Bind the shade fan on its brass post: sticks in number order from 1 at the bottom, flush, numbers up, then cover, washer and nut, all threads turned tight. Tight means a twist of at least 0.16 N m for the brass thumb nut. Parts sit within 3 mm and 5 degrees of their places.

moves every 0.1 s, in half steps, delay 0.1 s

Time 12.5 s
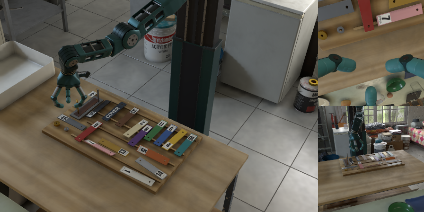C540 R418783581500595469533471410050t500466639i529517638m471517638e474726626

R568490428499442503500
R569488431499444503500t500499502i503502504m497502504
R572490434501442504500t500494509i507504511m493504511
R571488437501442504500t500489513i511506513m489506513
R572488441502442506500t500485510i514508509m486508509
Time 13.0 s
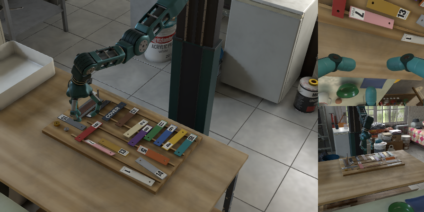C540 R438780561514596474578473443066t500460648i536521648m464521648e484728618

R574490444503442508500t500483505i514508504m486508504
R573490449503442509500t500484501i515509501m485509501
R573488453503444509500t500481500i515509500m485509500
R571488456503444509500t500484500i513507500m487507500
R571488456504444511500t500490500
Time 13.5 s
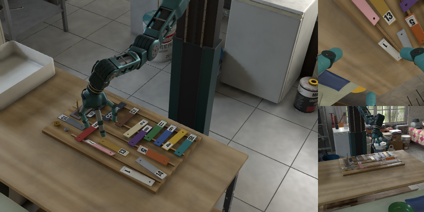C540 R454778550517597484597481483115t500434653i557533652m443533653e495730612

R570488458504444511500
R571486460505446513500
R570486463505446515500
R568486465506446517500
R567484466504446518500
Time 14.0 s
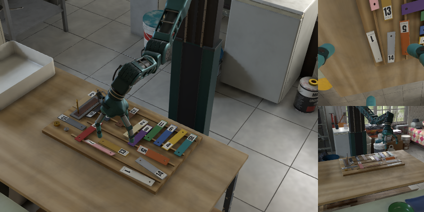C540 R472774540509599496595492531127t500428653i562536653m438536653e507731607

R563484469504450518500
R540490480501468510500
R514496493
R500500500500500500500
hold
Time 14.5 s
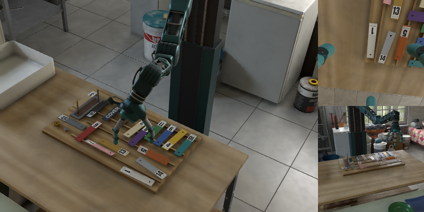C540 R482772534500600500582500557127t500428653i562536653m438536653e513732606

hold
hold
R500506500e498508501
R500516500e498518501
R498530501e500532500
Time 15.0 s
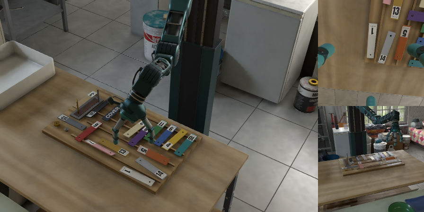C540 R482773535500600500583500556127t500428653i562536653m438536653e513734606

R500542500e500542500
R500554500e501550502
R500558500e501550502
R500556500e501550502
R500548500e501548502
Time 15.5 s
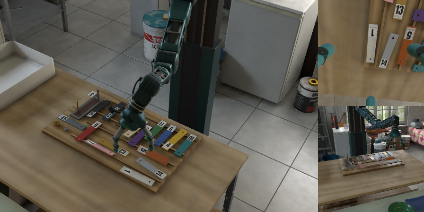C540 R482785535500600500583500556127t500428653i562536653m438536653e513745606

R500544500e500546500
R500542500e500546500
R500546500e500548500
R500550500e501550502
R500550500e501548502
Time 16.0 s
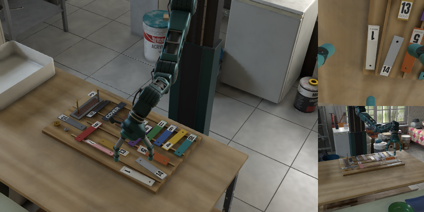C540 R482797535500600500583500556127t500428653i562536653m438536653e513758606

R500544500e500544500
R500542500e500544500
R500544500e500546500
R500542500e500546500
R500534500e499544498
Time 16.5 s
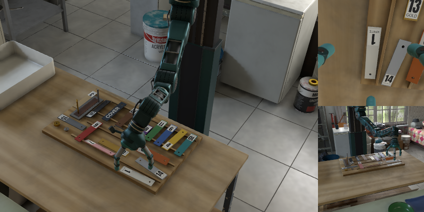C540 R482809535500600500583500556127t500428653i562536653m438536653e513769606

R500522500e499532498
hold
R500502500
hold
hold
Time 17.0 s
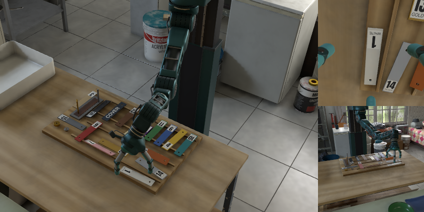C540 R482813534500600500583500556127t500428653i562536653m438536653e513773606

hold
R498502494492512501500t500496500i504503500m496502500
R497500486484524503500
R496500482479530505500t500497500
R496500482479530507500
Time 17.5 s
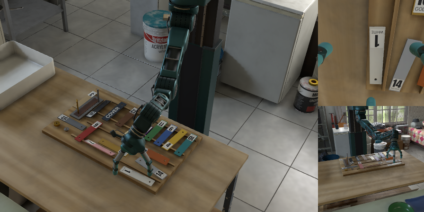C540 R482813532498600491589506544136t500424653i566538653m434538653e514775607

R496502482479530507500
R496500482480530505500
R497502484480530505500
R497502484480530505500
R496502482480530505500
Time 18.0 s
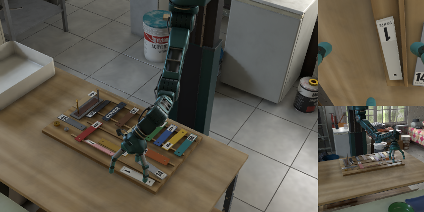C540 R480813527488596476597516517136t500424653i566538653m434538653e517777607

R496500482479530505500
R498500482479530507500
R498504484481528507500
R498508488489518504500
R499518496
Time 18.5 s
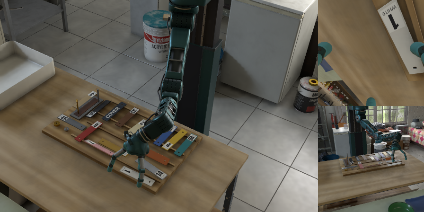C540 R479814523477591465597521491136t500424653i566538653m434538653e520776606

R500520500
R501520502
R500514500
R500510500
R496504495
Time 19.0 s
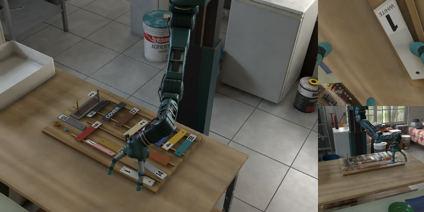C540 R479818523476591465597521490136t500424653i566538653m434538653e520776606

R493504492
R492504488
R491504486
R491504486
R491502486i497499501
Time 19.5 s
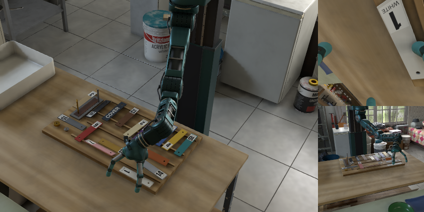C540 R477818520477591465597521490137t500424653i567539652m434538653e519771603

R495496491
R496490495
R497480499
R500472500
R500478500i501500500
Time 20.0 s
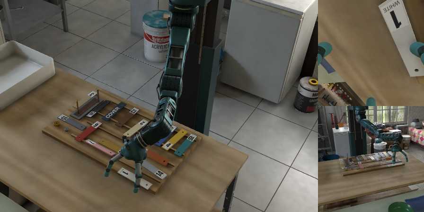C540 R476814519477591465597521490136t500424653i566538653m434538653e519769603

hold
hold
hold
R504488505511486496500t500505500i495497500m505497500
R510478511525472493500t500511500i491495500m510494500
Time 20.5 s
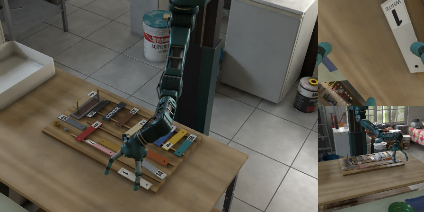C540 R477813519478592467598521494134t500425653i565538653m435537653e518769603

R514488516538456487500t500511500i490494500m510494500
R517512519545442484500t500508500i490494500m510494500
R519530525545430484500t500505500i490494500m510494500
R524536526538424489500t500504500i490494500m510494500
R523530528523424494500t500506500i490494500m510494500
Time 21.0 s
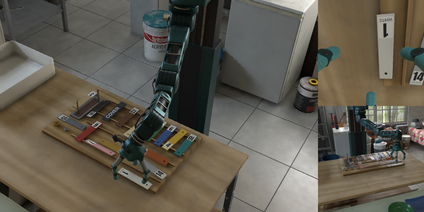C540 R482816526499600496587503549100t500438653i549528653m452528652e513762601

R522520526508428499500t500508500i490494500m510494499
R519512523502438499500t500509500i490494497m510494495
R515508518500452500500t500508499i490494491m510494490
R506504511500472500500t500508500i490494487m506497493
R502504506t500511495i496498493m504498493
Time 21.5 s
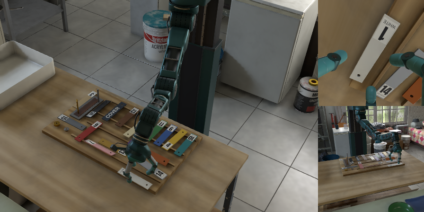C540 R487819531500600500555500584066t500451652i532519644m467519644e513776608

Rt500512491i497498494m503498494
Rt500510490
hold
Rt500503495
Rt500502499i499499500m502499500
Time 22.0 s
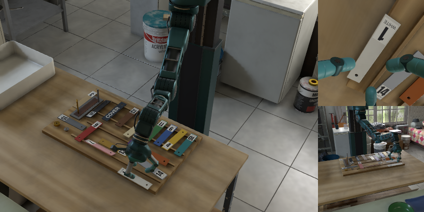C540 R487819531500600500554500584052t500465641i529517638m471517638e513777608

Rt500503502i494496498m506496498
Rt500499501i500500501m500500501
Rt500499499i502501501m498501501
Rt500500497i503502501m497502501
hold
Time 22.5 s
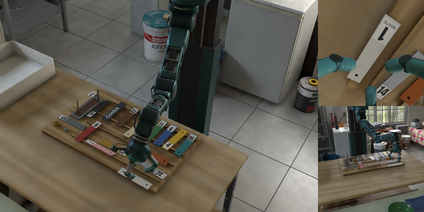C540 R487819531500600500554500584050t500466640i529517639m471517639e513776608

hold
R500516500503502497500t500500499
R497540499510504492500
R497546499510504492500
R497534499
R500524500
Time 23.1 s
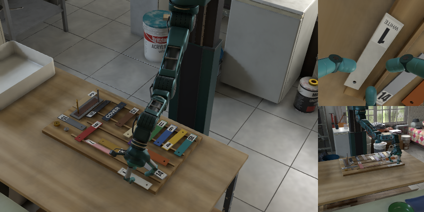C540 R487826531504600506556493583051t500466638i529517639m471517639e512772606

R501520502
R501518502
R500516500
hold
hold
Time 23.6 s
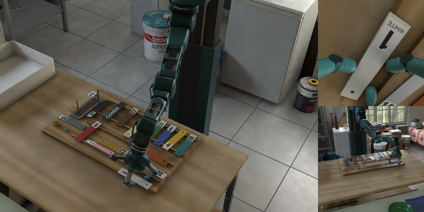C540 R487830531504600505556494583051t500466638i529517638m471517638e512773606

R499508498
Rt500504498i496498498m503498498
Rt500505498m504497498
Ri495497499
Rt500499501i496498500m505497500
Rt500497501i496498500
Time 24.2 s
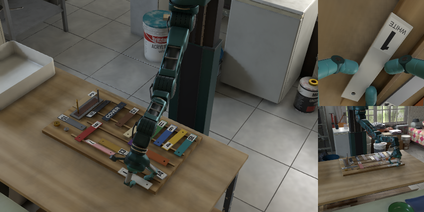C540 R487831531504600505556494583044t500470637i527515636m473515636e512773606

R500504500i496498500
Rt500501499i499499499m501499499
Rt500504498i497498498m503498498
hold
Ri497498499m504498498
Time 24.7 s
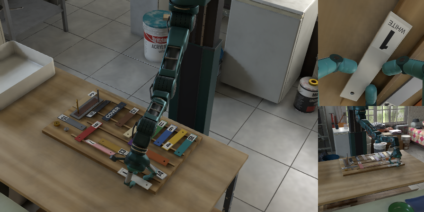C540 R487831531504600505556494583041t500468637i524514635m477513636e512773606

R500494500t500503498
R500474500498500501500m503498499
R506452500497502503500
R524438507495506504500
R549440513495512504500
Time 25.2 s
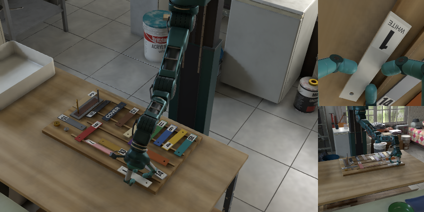C540 R487825531503600504557496582039t500468636i523513635m478513636e513776607

R581464518495518504500
R603488523497524503500
R616500527499528503500
R616500527500528500500
R616500527502528499500
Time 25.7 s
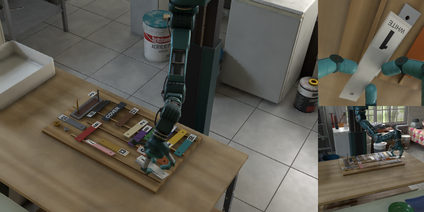C540 R510818536500600499572501570039t500468636i523513636m478513636e529785611

R613500526502528499500
R615502525502528499500
R615502525502528499500
R615502525502528499500
R609512526503526501500
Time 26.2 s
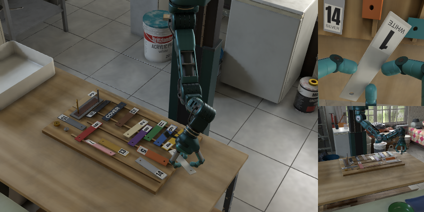C540 R540818543501600499587500550039t500468636i523513635m478513636e546785612

R590536521500522500500
R565556515500516500500
R535560509
R514548504t500503499i498498498
R503528501
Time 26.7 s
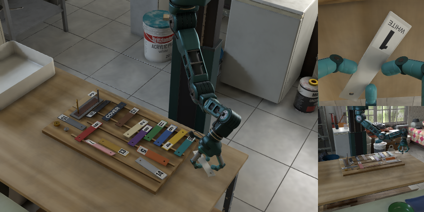C540 R557829547500600500593500537039t500468636i523513635m478513636e553785615

hold
hold
R500508500
R500520500
R498520501
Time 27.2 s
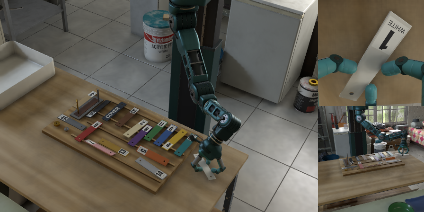C540 R558833547500600500593500537039t500468636i522513635m478513636e553786615

R498514501i498499499
R500506500t500502500i500500501m500500499
Rt500500501i504502502m496502502
Rt500498502i506504503m493504503
Ri506504503m493504503
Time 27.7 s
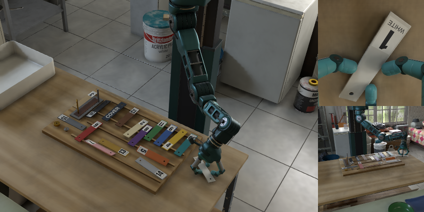C540 R558835547500600500593500537042t500468637i524514637m476514636e553786616

hold
Ri502501501
Ri502501500
R500490500m501500500
R500478500
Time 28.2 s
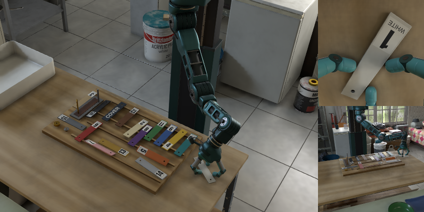C540 R558835547500600500593500537051t500466638i529517638m471517639e553786616

R500462500
R498452501
R500446500i499500500
R502452495499506496500
R515472478483528481500
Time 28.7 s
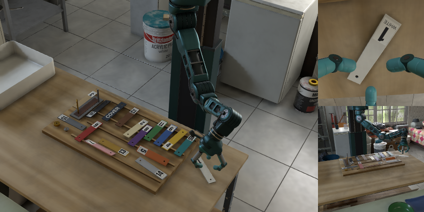C540 R558823546501600499593499536051t500466638i529517638m471517638e554784614

R529492456465554466500
R530500445458568458500
R526492440457574456500
R513484440458576453500
R504480444461578454500
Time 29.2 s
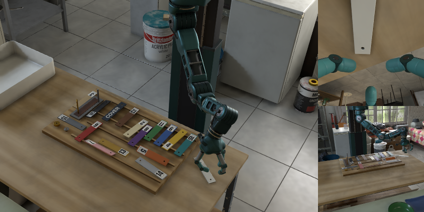C540 R565820532522588458594469486051t500466638i529517638m471517638e551785614

R492478448465578453500
R486478454469578454500
R475476460471580453500
R467476467475580454500
R462482475477580453500
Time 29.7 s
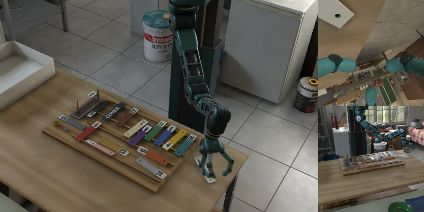C540 R560814520510564424547429447051t500466638i529517638m471517638e548787615

R457486485482582453500
R454492495485584452500
R455496503489584451500
R456504513493584450500
R459510523497582448500
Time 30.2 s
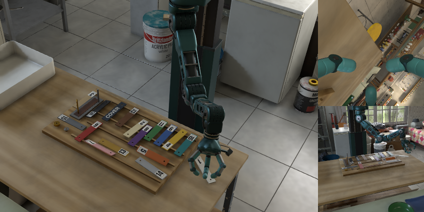C540 R548812519476557421472418450051t500466638i529517638m471517638e545789615

R466518531499582449500
R473522537503582448500
R484526546509582446500
R494526549511582445500
R506526553515580446500
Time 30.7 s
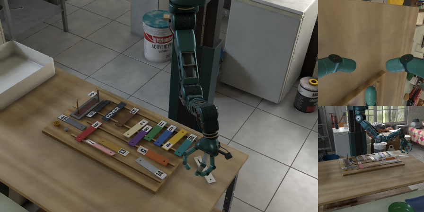C540 R542818529458576450416447491051t500466638i529517638m471517638e542791617

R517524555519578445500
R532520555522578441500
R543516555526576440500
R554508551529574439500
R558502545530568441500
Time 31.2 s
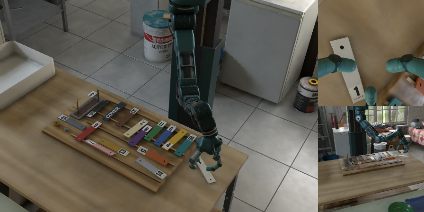C540 R551823544484598490412490546051t500466638i529517638m471517638e539792618

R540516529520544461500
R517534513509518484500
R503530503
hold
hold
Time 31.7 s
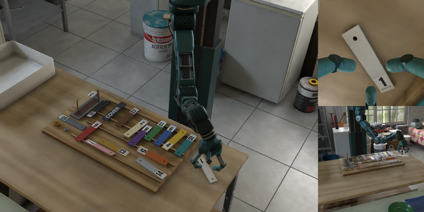C540 R557828548500600501422500562051t500466638i529517638m471517638e537795620

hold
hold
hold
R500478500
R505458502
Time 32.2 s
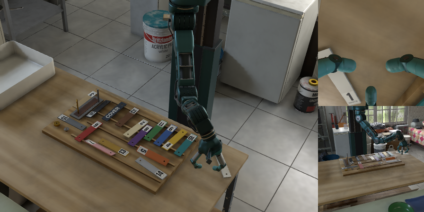C540 R557827548500600501422499562051t500466638i529517638m471517638e537794619

R529450511498504501500
R555464525500508500500
R575494533500510500500
R578526534500510500500
R553544524
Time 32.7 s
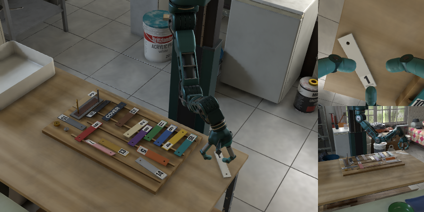C540 R571821554500600500426500567051t500466638i529517638m471517638e545796622

R525546510
R505530502
hold
hold
R500500500
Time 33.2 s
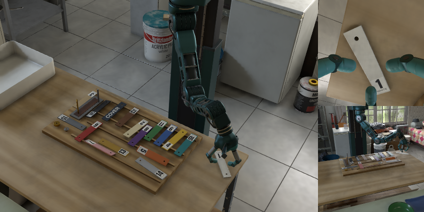C540 R574828555500600500426500568051t500466638i529517638m471517638e546798625

R500502500500502500500
R504506501500508500500
R511510502500514500500
R516514503500518500500
R514514504500516500500
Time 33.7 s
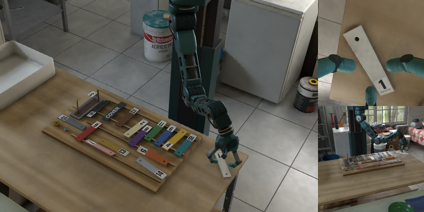C540 R576830555500600500432500574051t500466638i529517638m471517638e547799626

R510516503500510500500
R503518501
R498520501
R497520499
R500516500
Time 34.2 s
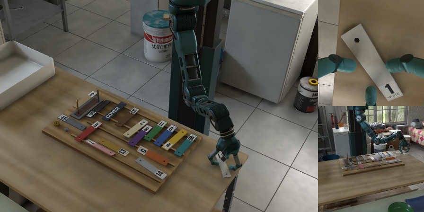C540 R577834556500600500436500577051t500466638i529517638m471517638e547800628

R500512500
R500508500
Rm499500500
hold
Rt500502499i497499499m502499499
Rt500505499i496497499m504498499
hold
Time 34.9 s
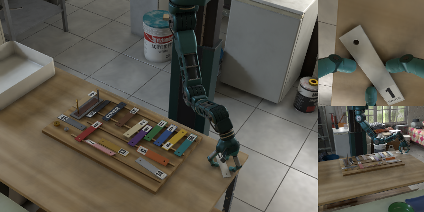C540 R577835556500600500436500577048t500468637i528516637m472516637e547800628

Ri496497500m504498500
Rt500497501i499500500m502499500
Rt500499500i497498498m503498498
Rt500500499i495497497m505497497
Rt500501500
R501500502
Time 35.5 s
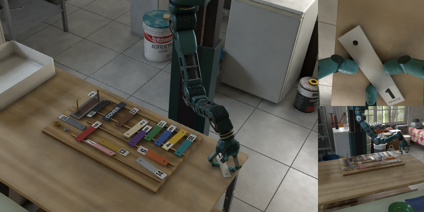C540 R577836556500600500436500577043t500470636i525515636m475514636e547800628

R501490502
R501480502
R500482500
hold
hold
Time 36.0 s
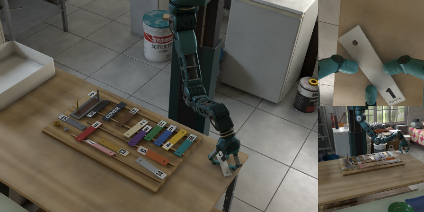C540 R577833556500600500436500577042t500470637i526515636m476514636e548800628

hold
R499498498
R500494500e500492500
R500484500e500484500
R500474500e500474500
R500464500e500464500
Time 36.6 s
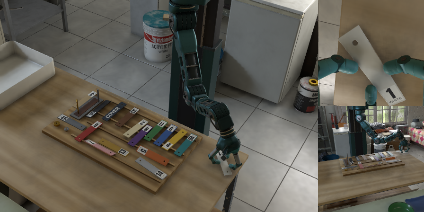C540 R577831556500600500436500577042t500470637i526515636m476514636e548797628

R500454500e500456500
R500448500e501454497
R498446501e501454497
R498450501e499456498
R500456500e500456500
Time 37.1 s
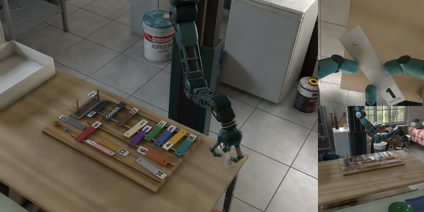C540 R577818556500600500436500577042t500470637i526515636m476514636e548785627

R500458500e500456500
R500456500e500454500
R500454500e500454500
R500456500e500456500
R500460500e500458500
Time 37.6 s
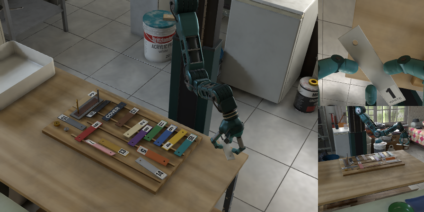C540 R577807556500600500436500577042t500470637i526515636m476514636e548774627

R500458500e500458500
R500458500e500458500
R500456500e500456500
R500456500e500456500
R500456500e500456500
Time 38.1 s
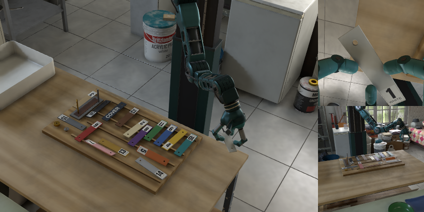C540 R577796556500600500436500577042t500470637i526515636m476514636e548763627

R500458500e500458500
R500458500e500458500
R500458500e500458500
R498458501e500458500
R498458501e500458500
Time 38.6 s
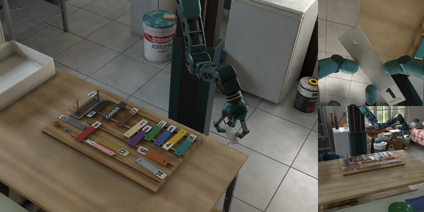C540 R577785556500600500436500577042t500470637i526515636m476514636e548752627

R501460502e501458502
R501464502e499458503
R500474500e499466504
R500486500e499480503
R500496500
